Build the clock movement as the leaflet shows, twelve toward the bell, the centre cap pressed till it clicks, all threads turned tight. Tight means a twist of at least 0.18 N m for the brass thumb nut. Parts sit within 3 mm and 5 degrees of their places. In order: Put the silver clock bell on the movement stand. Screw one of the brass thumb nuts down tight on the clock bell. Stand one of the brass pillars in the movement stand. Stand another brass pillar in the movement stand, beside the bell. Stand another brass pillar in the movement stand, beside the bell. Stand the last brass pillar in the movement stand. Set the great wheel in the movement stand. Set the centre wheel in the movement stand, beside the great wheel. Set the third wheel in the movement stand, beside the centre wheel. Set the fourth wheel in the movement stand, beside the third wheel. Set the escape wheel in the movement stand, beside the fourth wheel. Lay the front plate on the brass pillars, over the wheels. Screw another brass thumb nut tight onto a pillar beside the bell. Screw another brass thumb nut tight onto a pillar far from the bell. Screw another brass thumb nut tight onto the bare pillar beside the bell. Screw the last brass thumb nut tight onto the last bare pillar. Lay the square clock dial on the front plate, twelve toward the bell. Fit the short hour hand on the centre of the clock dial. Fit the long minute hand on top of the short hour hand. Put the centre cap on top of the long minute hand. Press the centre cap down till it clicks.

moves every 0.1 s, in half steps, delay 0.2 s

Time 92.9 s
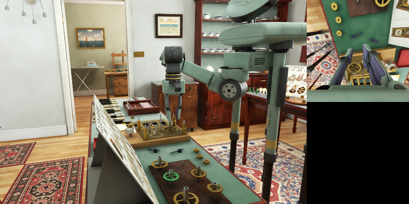C513 R516562466500600501401500487028e515510552

R502502356498514501500
R502500359498512501500
R502502359498512501500
R501504357498514501500
R501504355498514501500
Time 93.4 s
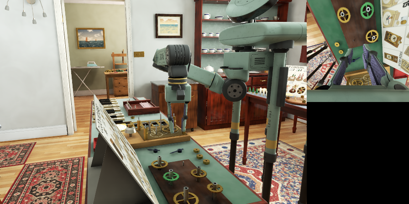C513 R517562429500600501400500499028e509509515

R502508359498514501500
R501518366497514502500
R500536383497512502500
R499552409498508501500
R497558448498504501500
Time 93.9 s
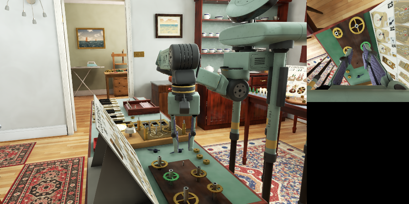C513 R518565393501600501401501512028e516513480

R497556476
R497536495
hold
hold
hold
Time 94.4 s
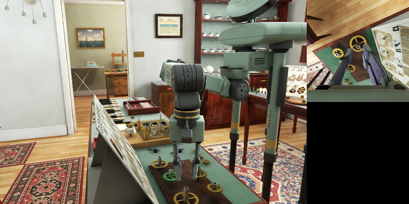C513 R518576383501600500401501514028e518519473

R497520499
R500540500
R500552500
R500554500
R500546500
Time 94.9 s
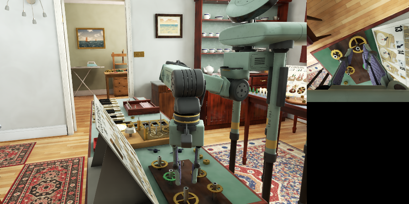C513 R518581383500600500401500514028e517522474

R500534500500502500472
R498518501
hold
hold
hold
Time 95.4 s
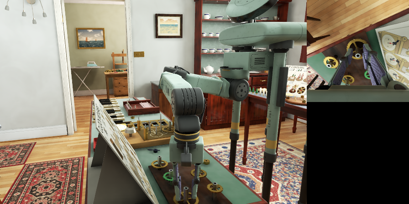C513 R517590383500600500401500515028e516526474

hold
hold
hold
hold
hold
